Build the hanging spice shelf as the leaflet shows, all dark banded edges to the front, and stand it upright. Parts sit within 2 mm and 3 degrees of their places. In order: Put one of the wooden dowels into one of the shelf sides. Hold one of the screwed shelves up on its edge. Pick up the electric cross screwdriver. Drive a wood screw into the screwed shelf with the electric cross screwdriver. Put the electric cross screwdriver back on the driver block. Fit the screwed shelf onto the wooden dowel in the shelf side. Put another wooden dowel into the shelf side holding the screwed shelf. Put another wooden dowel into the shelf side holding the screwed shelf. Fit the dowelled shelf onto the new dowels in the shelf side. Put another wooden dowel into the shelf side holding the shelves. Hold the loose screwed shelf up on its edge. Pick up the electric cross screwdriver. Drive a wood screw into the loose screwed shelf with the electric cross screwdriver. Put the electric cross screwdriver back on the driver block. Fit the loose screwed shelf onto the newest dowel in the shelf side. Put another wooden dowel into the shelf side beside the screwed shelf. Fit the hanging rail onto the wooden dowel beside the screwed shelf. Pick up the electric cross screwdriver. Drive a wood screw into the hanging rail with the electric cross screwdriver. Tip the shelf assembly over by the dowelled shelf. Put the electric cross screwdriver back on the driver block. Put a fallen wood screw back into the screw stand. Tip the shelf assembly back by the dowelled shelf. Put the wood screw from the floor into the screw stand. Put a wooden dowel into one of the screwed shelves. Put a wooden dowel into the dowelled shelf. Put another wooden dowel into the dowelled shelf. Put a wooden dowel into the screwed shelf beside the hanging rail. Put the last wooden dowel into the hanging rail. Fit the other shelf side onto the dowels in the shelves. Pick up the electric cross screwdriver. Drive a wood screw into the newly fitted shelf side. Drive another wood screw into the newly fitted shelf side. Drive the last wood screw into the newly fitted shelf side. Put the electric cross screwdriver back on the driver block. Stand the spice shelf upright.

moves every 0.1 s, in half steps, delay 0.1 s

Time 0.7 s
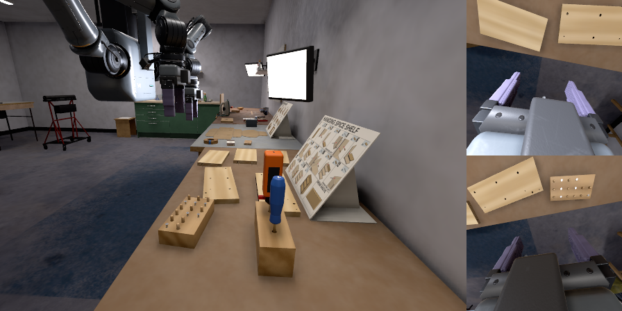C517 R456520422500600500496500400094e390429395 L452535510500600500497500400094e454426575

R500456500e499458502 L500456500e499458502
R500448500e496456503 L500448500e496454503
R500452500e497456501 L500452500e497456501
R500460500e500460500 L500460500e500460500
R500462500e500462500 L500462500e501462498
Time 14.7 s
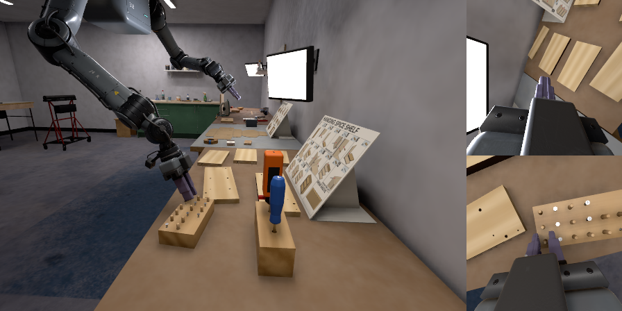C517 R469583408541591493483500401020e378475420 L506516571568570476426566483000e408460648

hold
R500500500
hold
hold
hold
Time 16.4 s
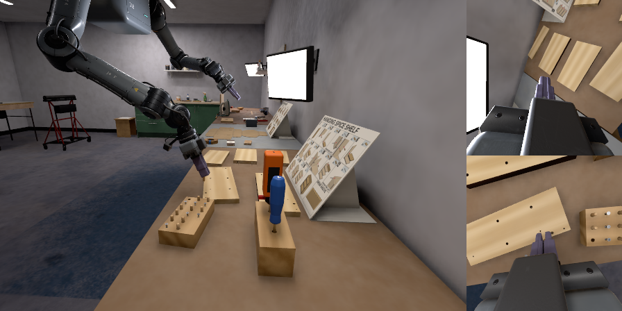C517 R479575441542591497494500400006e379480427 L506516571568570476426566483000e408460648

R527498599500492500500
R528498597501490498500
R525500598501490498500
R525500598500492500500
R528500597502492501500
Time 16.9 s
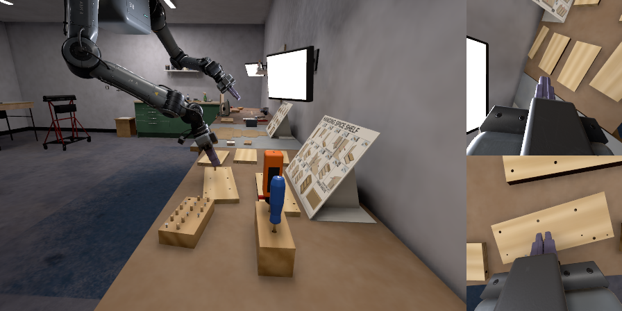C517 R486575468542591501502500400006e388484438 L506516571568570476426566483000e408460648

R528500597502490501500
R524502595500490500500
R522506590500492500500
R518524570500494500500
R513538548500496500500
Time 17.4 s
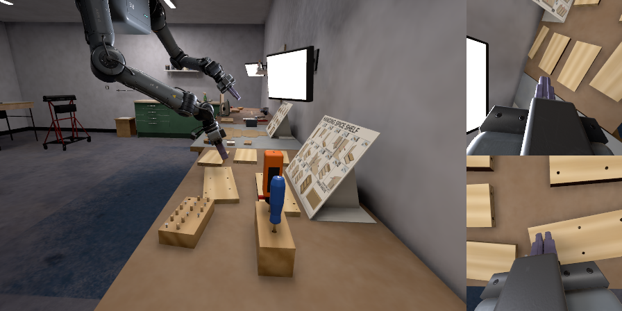C517 R493578492542591505510500401006e399486452 L506516571568570476426566483000e408460648

R506526525500498500500
hold
hold
hold
hold
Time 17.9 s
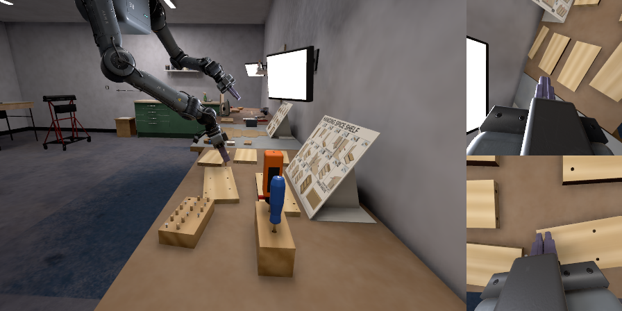C517 R493581496542591505511500401006e402486455 L506516571568570476426565483000e408460648

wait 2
R500508500
R502514501
R502514501
R502510501
R500510500
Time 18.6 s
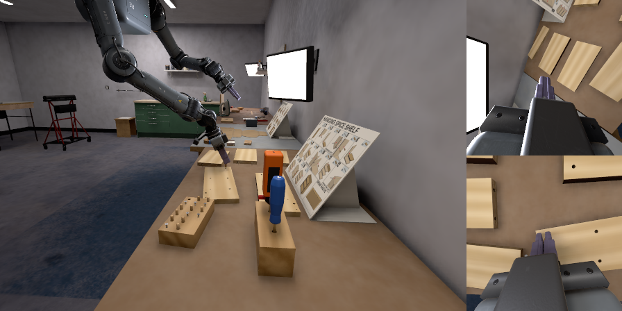C517 R494584495542591505511500401006e403486457 L506516571568570476426566483000e408460648

R502510501
R500510500
R500512500
R500516500
R500518500
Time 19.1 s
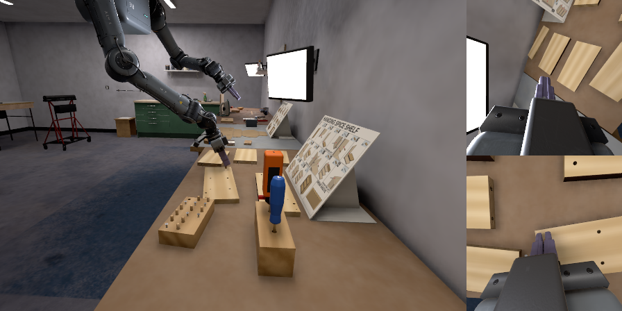C517 R494586495542591505511500401006e404485458 L506516571568570476426566483000e408460648

R500522500
R500522500
R500520500
hold
hold
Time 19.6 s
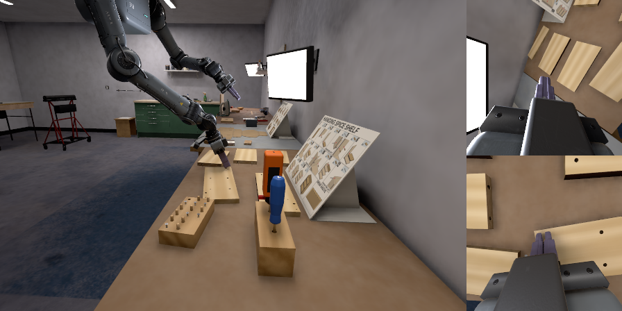C517 R494588496542591505511500401006e405485459 L506516571568570476426565483000e408460648

hold
R500510500
R500504500500500500514
R500502500
hold
hold
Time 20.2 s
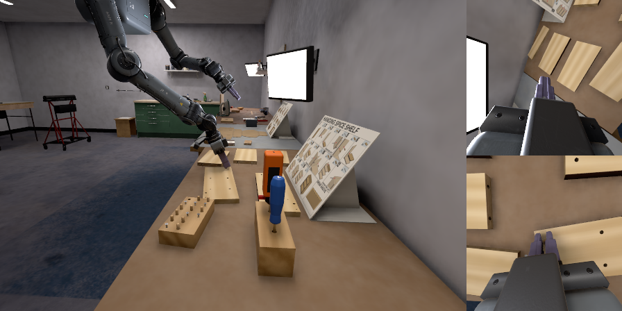C517 R494588495542591505511500401020e405485459 L506516571567570476426565483000e408460648

R500496500
R500484500
R500472500
R500466500e488500474
R499468497
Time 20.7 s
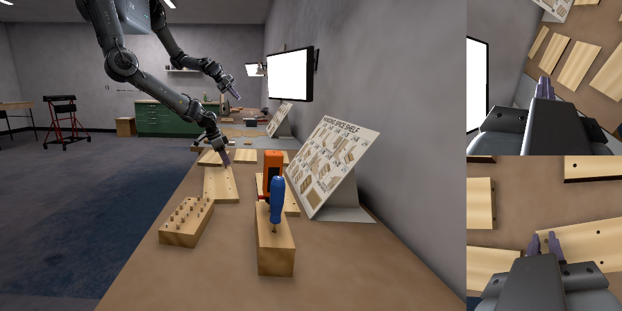C517 R494582496542591505511500401020e403486456 L506516571567570476426565483000e408460648

R501478498
hold
hold
hold
B500501500
B502509500
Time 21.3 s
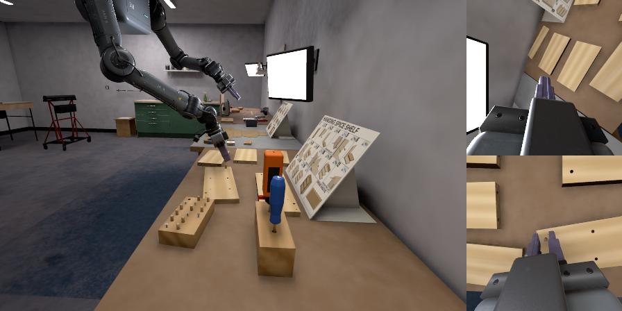C517 R494580495542591505511500401020e402486454 L506516571568570476426565483000e408460648

B504523500
B506534500
B506535500
B505524500
hold
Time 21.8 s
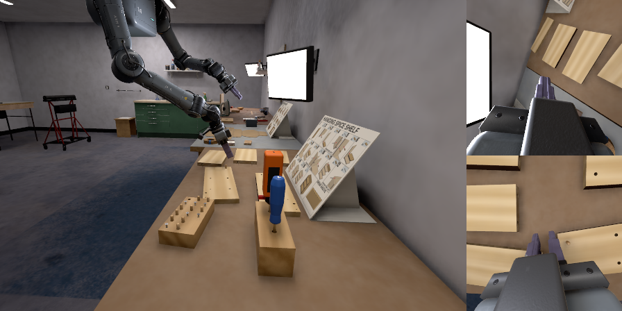C517 R497580511542591505511501401020e405486469 L509516586568570476426566483000e411460663

hold
hold
hold
hold
hold
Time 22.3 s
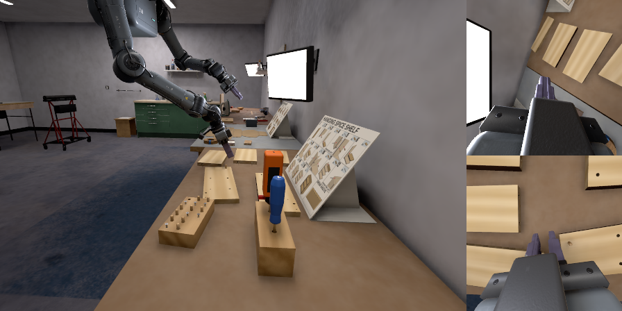C517 R497580510542591505511500401020e405486468 L509516585567570476426565483000e411460663

R485496495508512502480 L489540495501500507500
R471492491515526501500 L480580491503500512500
R463492485517530501500 L472598485502502514500
R467490487518530500500 L475594488502502514500
R470490488518530500500 L476594491501502516500
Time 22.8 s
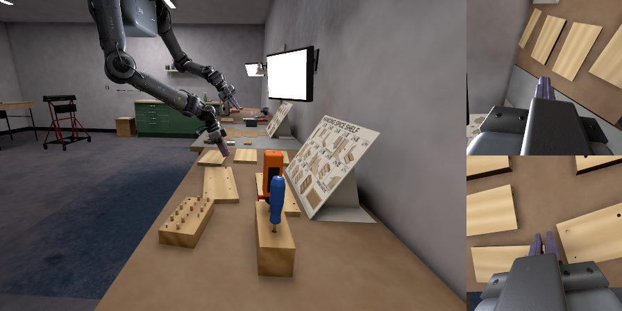C517 R490578508543590508490513401000e394487467 L505535583560577476420558485000e411466657

R468500487517530501500 L474594490503502517500
R475522488515524501500 L475594488504500515500
R482542492511516501500 L476592489502500514500
R491532496504510500500 L474592490502502514500
L477588492502502514500
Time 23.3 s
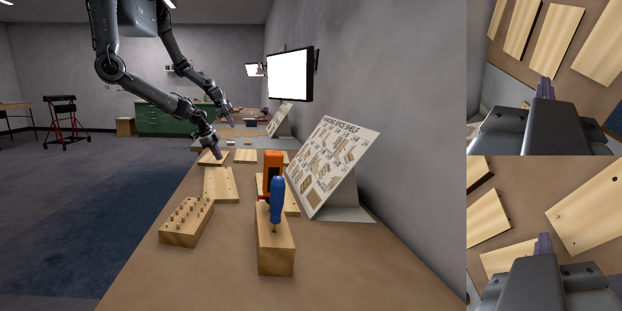C517 R484583505544589510471524407000e388488470 L498561580548585478412546487000e412473646

R500500500500500500500 L480584491502500514500
L484580492502500510500
L487572494501500507500
R499500502 L493562497
L498536499
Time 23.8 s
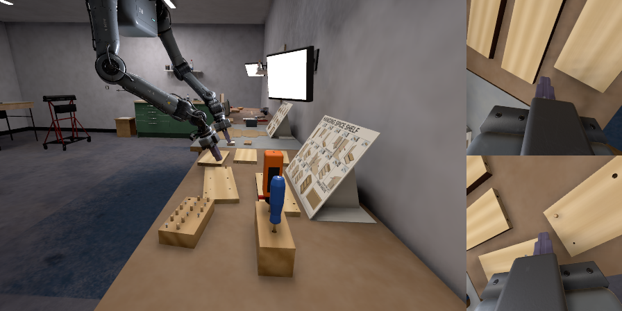C517 R484583505544589509471524407000e388488470 L494582578540589478408538488000e416478634

hold
L499500502502500501500
hold
hold
hold
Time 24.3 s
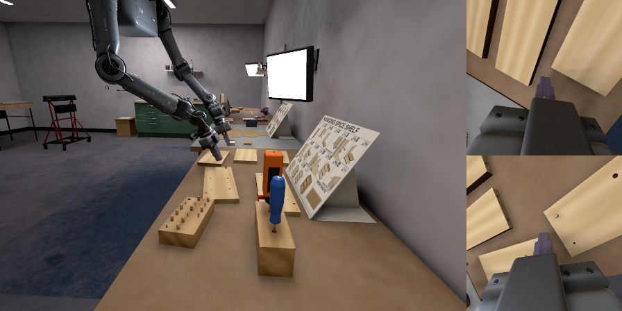C517 R484583505544589510471524407000e388488470 L494584578540589479408538488000e416479633

hold
R501518503 L501518494
R501536507 L500534487
R502536510 L499536484
R500530509 L500528491
R500518509 L499520493
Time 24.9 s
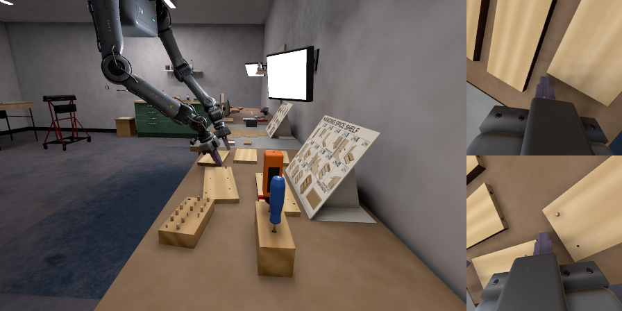C517 R485591507544589510471524407000e393488474 L494591576540589479408538488000e418480626

R499510506502500501500 L498512495499502502500
R500504504 L498504495
R502500505 L501500494500500500500
R502500505 L498500495
R501500503 L498500495
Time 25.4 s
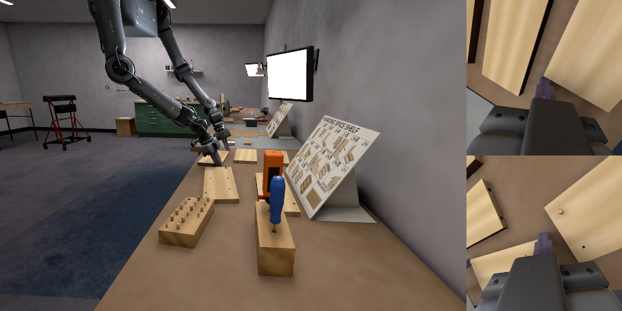C517 R485592508544589510471525408000e394488475 L493592574539589479408538489000e419481624

R500500504 L499500493
R500498504
R500492504 L497494492
R500484504 L496484494
R499474506 L496474494
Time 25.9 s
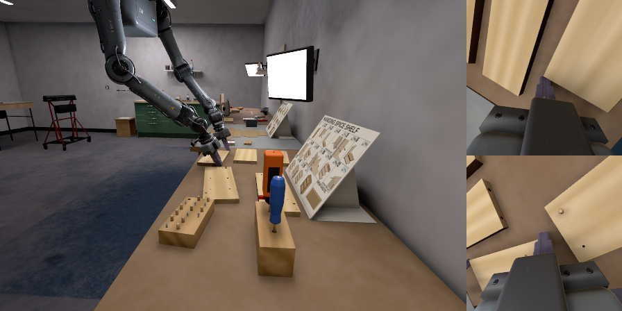C517 R485590508544589510471524407000e393488475 L493591574539590479408538489000e418481626

R497468505 L496468494
R495460506 L494460495
R493452506 L494454495
R488450507e470498479 L489450495
R486450507e469498477 L484452497
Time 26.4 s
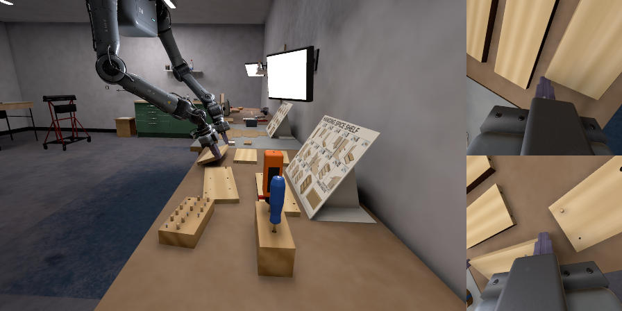C517 R483579509544590509471524407000e385488471 L491580574539590479408538489000e414479634

R479454508 L477454498
R472460509 L471458500
R462464511 L462464500
R455470512 L455472501e474486536
R448480513 L446480501e472486536
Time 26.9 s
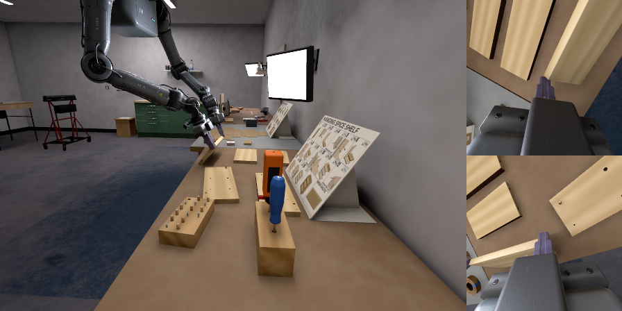C517 R474569510544589509471524407000e375487466 L482570576539590479408538489000e408476645

R446488512 L444490502e470488530
R450496512 L448498502
R459502512 L455502501
R469504510 L467504500
R476506509 L476504500
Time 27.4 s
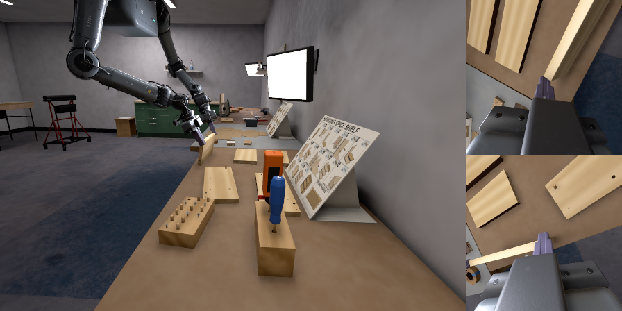C517 R463567511544589510471524408000e367485462 L471568577540589479408538488000e401473651

L486504498
L493504497
R497504505
hold
hold
R497504501 L497502501
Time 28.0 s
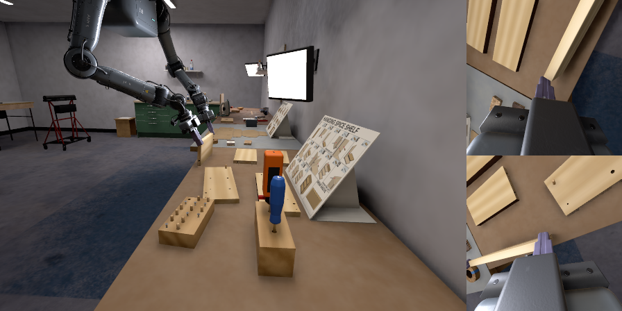C517 R461567512544589510471524408000e366485462 L470568577540589479408538488000e401473651

R497502496 L497500505
R496500489500500500500 L499496515
R496492480 L503484521
R497462479 L501456512501502503500
R499430479 L498436490506504507540
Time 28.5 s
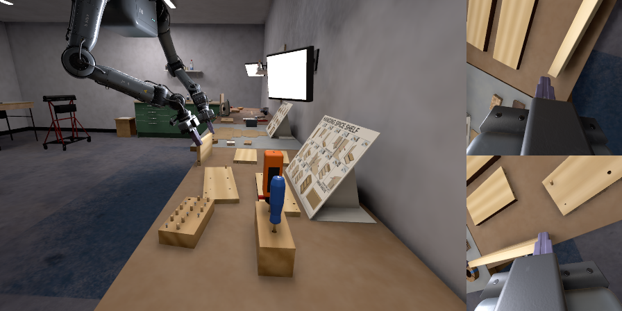C517 R460566509544589510471524407000e363483460 L469565581539590478408537489000e400470655

R500418482 L494452457510508516540
R500414482e484486473 L487482428514512522540
R500414482e488486474 L486496412518514524540
R500420487 L484500411519514526537
R501452494 L483500413519514526500
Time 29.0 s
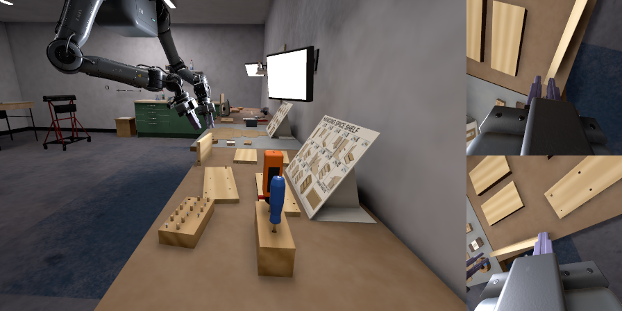C517 R460542504544589510471525408000e358480453 L466557565521597487402522502029e409479637

R501484498 L483504415519514526500
L486512423516512523500
L489518435513510519500
L491514463
L495504487503502504500
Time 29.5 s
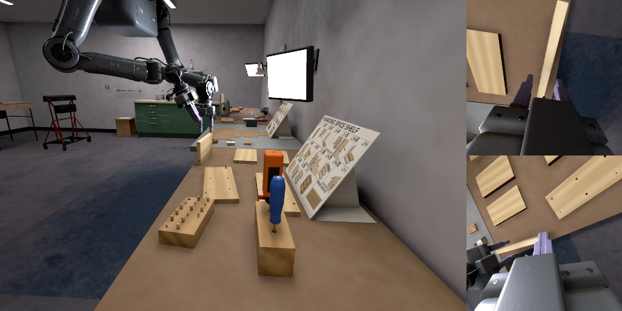C517 R460538504544589510471524407000e358480453 L463560545501600499401501514045e416484608

hold
hold
R500500500 L501500498
hold
hold
hold
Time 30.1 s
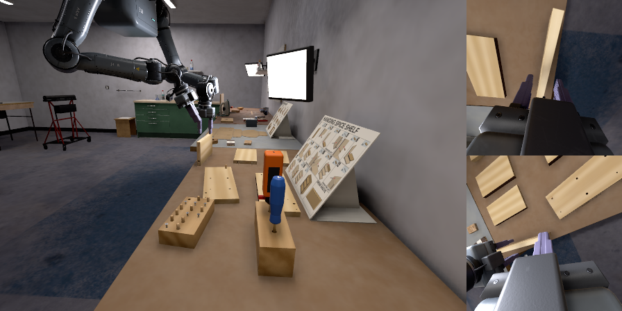C517 R460538504544589510471525408000e358480453 L462560545500600500401500514045e416484608

L499530497
L499562497
L499586502
L501594503
L501578503
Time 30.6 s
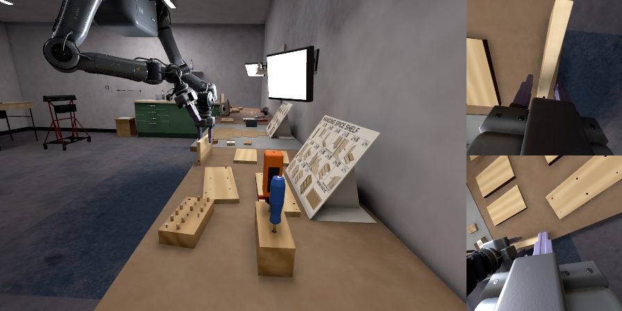C517 R460538504544589510471525408000e358480453 L462577544500600500401500514045e422482608

L502552501
L502526501
L500508500
hold
L498500499500500500460
L499500502500500500460
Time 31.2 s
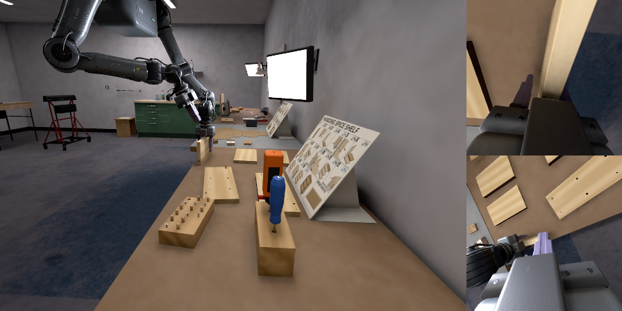C517 R460538504544589510471525408000e358480453 L462584545500600500401500514045e423482606

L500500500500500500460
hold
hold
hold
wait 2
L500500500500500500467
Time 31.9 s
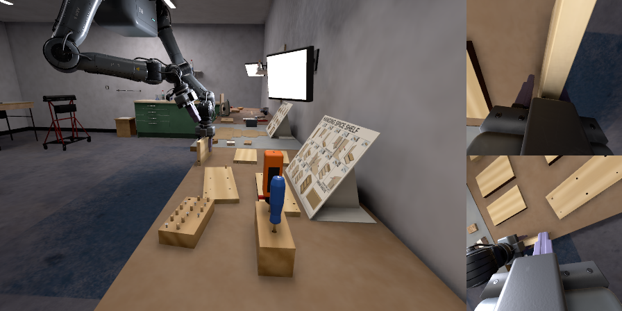C517 R460538504544589510471525408000e358480453 L462584544500600500401500514026e423482606

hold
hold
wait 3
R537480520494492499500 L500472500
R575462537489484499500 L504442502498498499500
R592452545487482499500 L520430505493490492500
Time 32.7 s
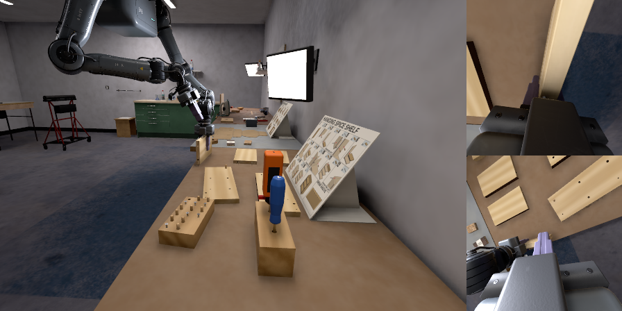C517 R468534508544589509477521405000e367483455 L462578544500600499401501514024e421482609

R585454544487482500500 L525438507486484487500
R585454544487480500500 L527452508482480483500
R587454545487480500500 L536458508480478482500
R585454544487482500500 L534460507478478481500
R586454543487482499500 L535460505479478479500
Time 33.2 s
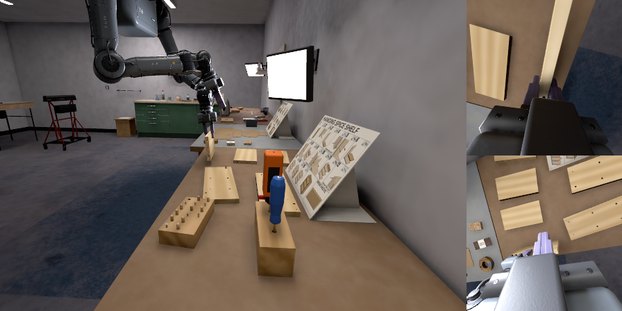C517 R492522520542590505494508400000e396487466 L471564546518597484402517494022e416482624

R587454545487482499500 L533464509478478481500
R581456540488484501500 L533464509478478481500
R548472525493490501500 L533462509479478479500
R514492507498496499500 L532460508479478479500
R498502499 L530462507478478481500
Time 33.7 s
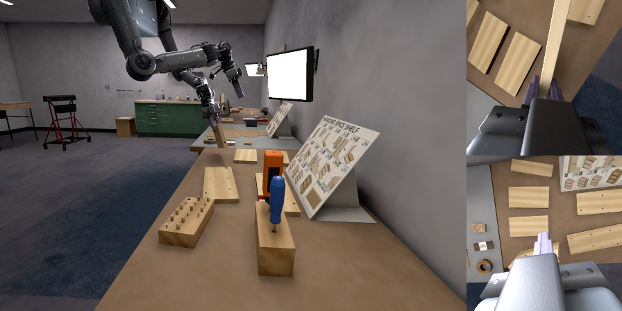C517 R508513528542591502506500400000e413484476 L480554548540587471410531469022e411479636

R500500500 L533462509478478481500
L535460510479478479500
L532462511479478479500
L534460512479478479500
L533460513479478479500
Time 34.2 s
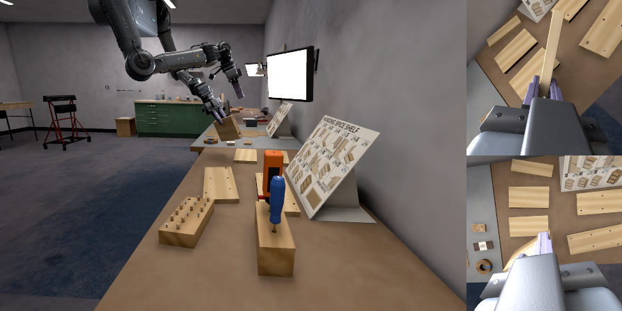C517 R508513528542591503506500400000e413484475 L489544551562571466426537444022e407478641

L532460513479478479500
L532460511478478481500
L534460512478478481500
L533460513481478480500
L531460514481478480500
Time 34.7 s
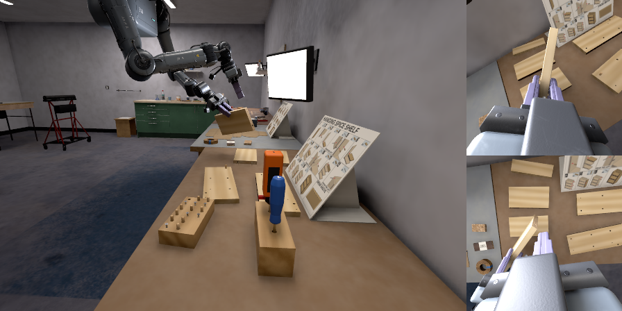C517 R508513528542591503506500400000e413484475 L498533555580552469447535423022e402479639

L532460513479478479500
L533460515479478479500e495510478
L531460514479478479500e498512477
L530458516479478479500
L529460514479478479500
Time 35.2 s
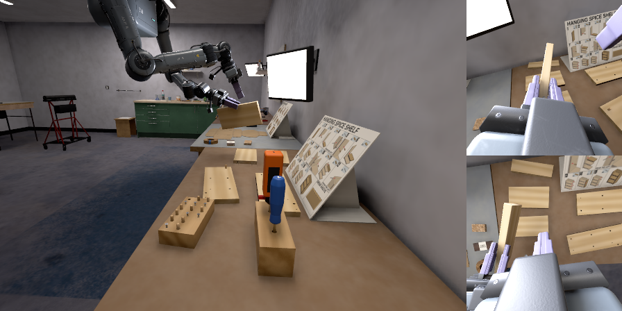C517 R508513528542591503506500400000e413484475 L507522559593530479471525408017e400483633

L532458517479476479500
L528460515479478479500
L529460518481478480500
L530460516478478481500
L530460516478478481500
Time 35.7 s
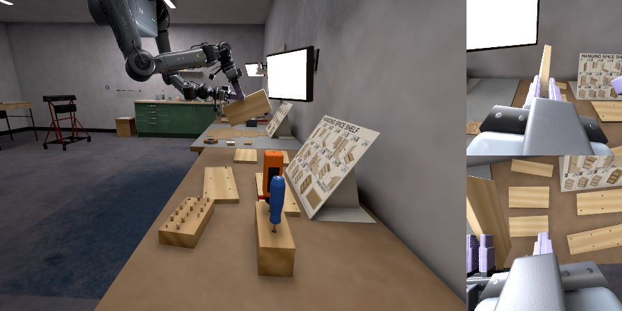C517 R508513528542591503506500400000e413484475 L515512563600509496495509401017e400486621

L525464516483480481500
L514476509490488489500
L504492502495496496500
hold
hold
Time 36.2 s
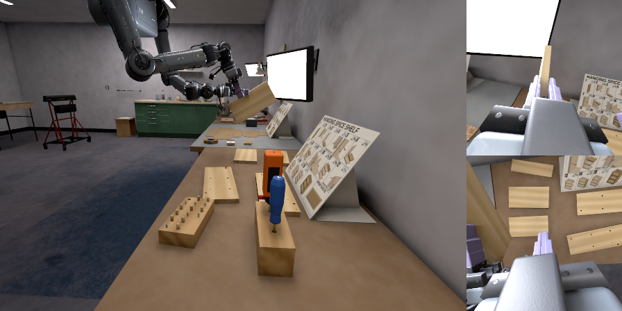C517 R508513528542591503506500400000e413484475 L518507566600501506506500400017e401487615

hold
hold
R490508464 L489512495503508504500
R478514428 L476528489506516507500
R472518414 L462544482506524511500
R475518416 L457552480506528516500
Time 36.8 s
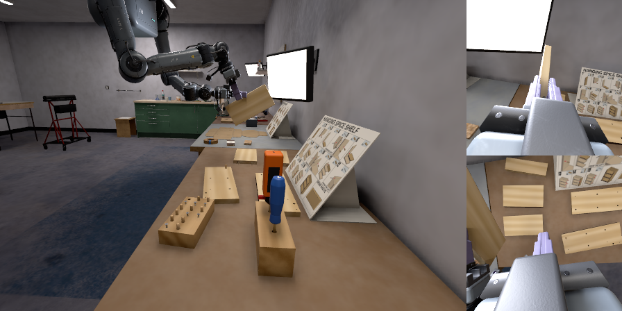C517 R504516515542591503506500400000e403487472 L513513563600507495494503400018e398486621

R477516416 L454554481508530517500e490482564
R475516416 L450554479509532518500
R475516416 L452554480509532518500
R477516423 L452556480508532517500
R486510454 L450556479508532517500
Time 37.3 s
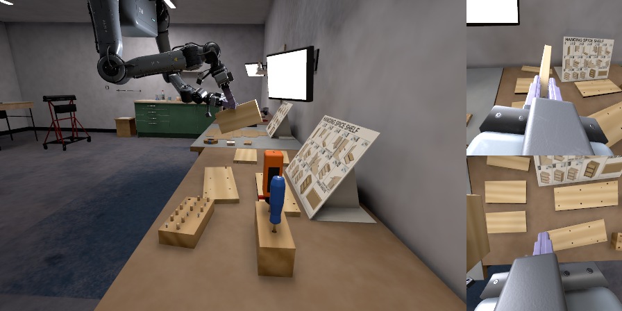C517 R497520492542591503506501400000e387489475 L500529557591525467464507407017e397481637

R496504485 L449554481508532517500
L449554481508532517500
L449554481509530518500
L447554482509530519500
L449554483507532519500
